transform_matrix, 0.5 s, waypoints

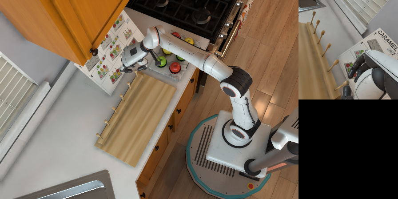R 681 -91 120, 0 1 -100, 87 49 1, 12, tips 24 43 154, 25 91 157, 9 61 106, -14 57 94, -31 56 85. Base. Camera 274 475 1460, 19 -30 -93, -93 -35 -8
matrix: -0.490 0.872 0.003 0.681 0.872 0.490 0.007 -0.091 0.004 0.006 -1.000 0.120; gripper: 0.012; thumb: 0.024 0.043 0.154; index: 0.025 0.091 0.157; middle: 0.009 0.061 0.106; ring: -0.014 0.057 0.094; little: -0.031 0.056 0.085
base: 0.000 0.000 0.000

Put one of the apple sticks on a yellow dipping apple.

matrix: -0.490 0.872 0.005 0.681 0.872 0.490 0.007 -0.091 0.004 0.007 -1.000 0.106; gripper: 0.011; thumb: 0.024 0.045 0.154; index: 0.025 0.089 0.157; middle: 0.009 0.062 0.106; little: -0.030 0.055 0.085
